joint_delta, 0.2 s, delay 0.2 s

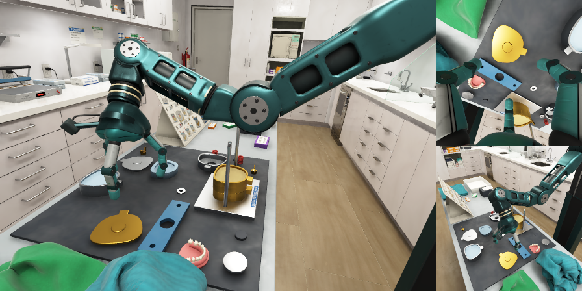R joints -5 45 67 43 -112 101, 584 114 1023, -1 -1 -100, 20 -98 1, 109, tips 0 -63 153, 54 31 152, -54 31 152. Torso joints 766. Base. Camera 275 485 1287, 27 -88 -38, -95 -32 5

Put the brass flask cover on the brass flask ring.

R476596292480514334500t500500500i500500500m500500500 B500500500
